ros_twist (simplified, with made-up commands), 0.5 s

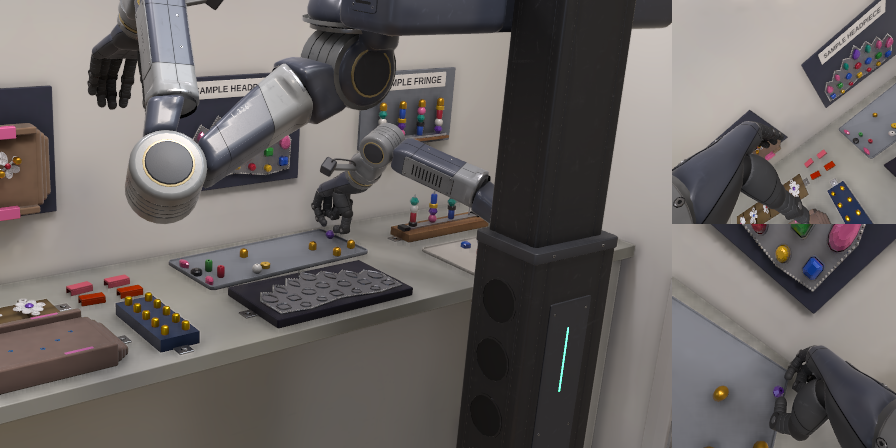R 506 -75 839, 5 0 -100, 100 4 5, 15, tips 17 26 107, 18 68 108, 7 43 75, -9 40 66, -21 39 60. L 355 402 1149, 0 0 -100, -100 0 0, 96, tips 15 12 123, 21 -106 124, 4 -106 125, -13 -107 122, -28 -104 102. Base. Camera -941 947 1434, 77 -55 -31, -57 -82 6

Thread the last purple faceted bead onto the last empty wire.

right_twist: {linear: {x: 0.002, y: 0.000, z: -0.033}, angular: {x: 0.00, y: -0.01, z: -0.02}}
right_gripper: {position: 0.007}
right_thumb: {thumb_x: 0.000, thumb_y: 0.010, thumb_z: 0.000}
right_index: {index_x: 0.001, index_y: -0.014, index_z: -0.001}
right_middle: {middle_x: 0.000, middle_y: 0.000, middle_z: 0.000}
right_ring: {ring_x: 0.000, ring_y: 0.000, ring_z: 0.000}
right_little: {little_x: 0.000, little_y: 0.000, little_z: 0.000}
left_twist: {linear: {x: 0.000, y: 0.000, z: 0.000}, angular: {x: 0.00, y: 0.00, z: 0.00}}
left_gripper: {position: 0.096}
left_thumb: {thumb_x: 0.000, thumb_y: 0.000, thumb_z: 0.000}
left_index: {index_x: 0.000, index_y: 0.000, index_z: 0.000}
left_middle: {middle_x: 0.000, middle_y: 0.000, middle_z: 0.000}
left_ring: {ring_x: 0.000, ring_y: 0.000, ring_z: 0.000}
left_little: {little_x: 0.000, little_y: 0.000, little_z: 0.000}
cmd_vel: {linear: {x: 0.000, y: 0.000}, angular: {z: 0.000}}
